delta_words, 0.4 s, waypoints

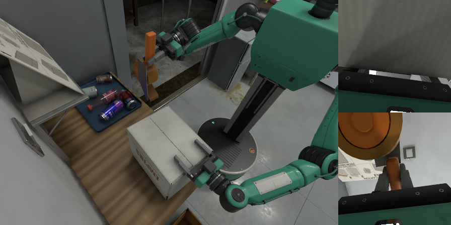R -43 417 561, -75 27 -61, 64 4 -77, 22. L 119 593 282, -64 2 76, -76 0 -64, 94. Base. Camera 1667, 7 79 60, 100 -9 0

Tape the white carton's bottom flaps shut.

R left 1 near 1 tipaway 0 close 22 L left 11 down 11 away 2 tipnear 1 close 1 B495508500
